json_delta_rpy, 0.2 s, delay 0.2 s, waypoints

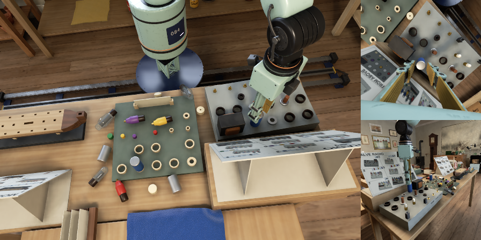R 809 -208 157, 0 -1 -100, 2 100 -1, 45. Base. Camera 963 -644 880, -39 27 -88, 68 73 -8

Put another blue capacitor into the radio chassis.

{"arm": {"position": {"x": -1.9, "y": -4.0, "z": 38.0}, "rotation": {"roll": 0.0, "pitch": 0.1, "yaw": 0.0}, "grip": 0.27}, "base": {"forward": -0.2, "left": -0.3, "turn_left": 0.0}}
